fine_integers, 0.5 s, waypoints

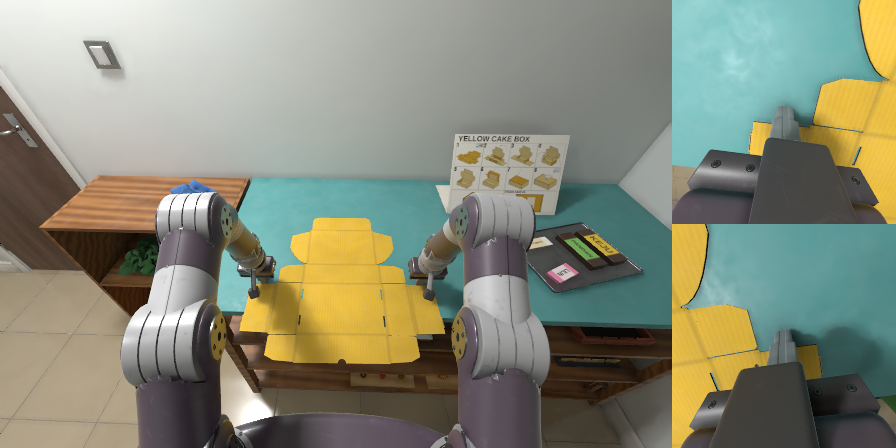R 547 -238 815, 27 0 -96, 0 -100 0, 0. L 538 243 815, 27 1 -96, 0 -100 -1, 0. Base. Camera 25 3 1547, 72 2 -69, 3 -100 0
54666,-23790,81533,31084,42,4273,0,53766,24251,81531,-31047,5,-4233,0,0,0,0

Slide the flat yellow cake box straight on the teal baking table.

54386,-23148,83313,31130,181,4057,1400,53058,24117,83324,-31007,494,-4168,13,-5,1,2
